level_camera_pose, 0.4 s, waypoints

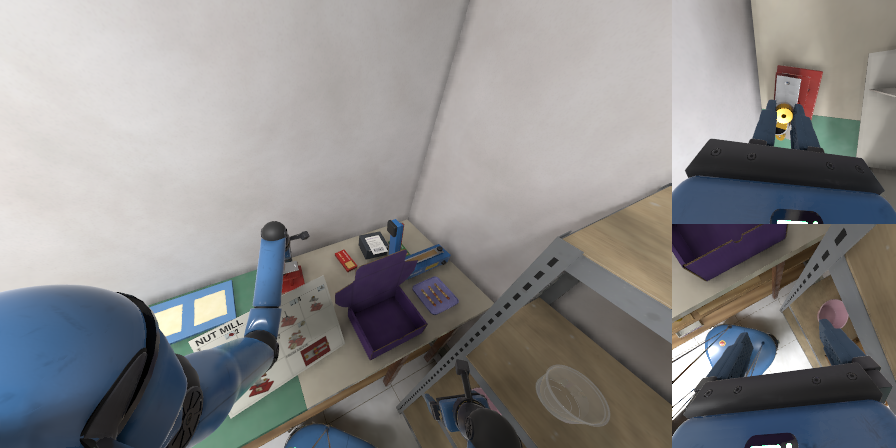R 292 726 123, 13 91 39, 98 -17 8, 94. L -193 695 573, -1 93 36, 19 36 -91, 23. Base. Camera 1764, 0 67 74, 100 0 0
R573682281513591539598483508094 L452674393499593536519536409023 B500500500

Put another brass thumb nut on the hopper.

R573681281513591539598483508094 L452679400500598518571513430000
